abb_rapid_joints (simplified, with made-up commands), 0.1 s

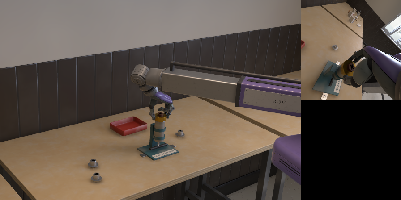R joints -45 89 272 -29 -113 126, 604 424 170, 0 0 -100, 6 -100 0, 46, tips 15 17 122, 24 78 123, 6 78 123, -8 31 76, -18 31 68. Torso joints 704. Base. Camera -1075 1249 986, 84 -39 -37, -40 -92 5
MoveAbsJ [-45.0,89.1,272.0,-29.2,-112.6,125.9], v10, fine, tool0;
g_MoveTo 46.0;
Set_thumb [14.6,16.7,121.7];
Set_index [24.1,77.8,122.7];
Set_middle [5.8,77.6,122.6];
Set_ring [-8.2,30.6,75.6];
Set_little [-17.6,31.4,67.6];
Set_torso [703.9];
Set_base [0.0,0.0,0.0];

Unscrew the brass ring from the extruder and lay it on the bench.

MoveAbsJ [-45.4,89.1,262.9,-31.1,-110.2,121.1], v400, fine, tool0;
g_MoveTo 30.3;
Set_thumb [19.6,56.7,106.7];
Set_index [22.1,54.8,118.7];
Set_middle [5.8,54.6,115.6];
Set_ring [-8.2,29.6,71.5];
Set_little [-15.6,31.4,63.6];
